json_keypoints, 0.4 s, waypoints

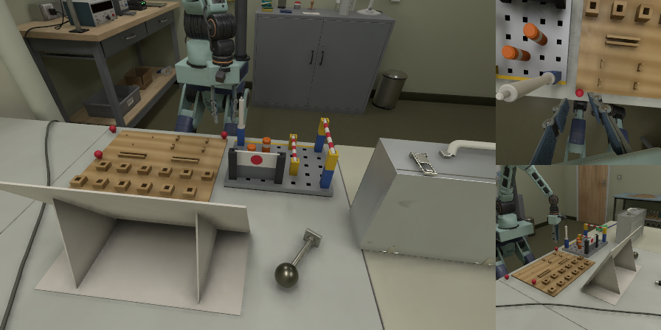R 334 198 103, 1 0 -100, 49 -87 0, 46. Base. Camera 1093 473 533, -76 -18 -63, -26 97 3
{"arm": {"points": [333.0, 197.4, 223.0, 317.7, 226.5, 103.0, 350.3, 169.0, 103.0]}, "base": [0.0, 0.0, 0.000]}

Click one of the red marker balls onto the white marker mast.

{"arm": {"points": [335.2, 193.7, 203.2, 319.4, 222.9, 83.1, 353.0, 165.3, 83.2]}, "base": [0.2, -0.1, 0.000]}
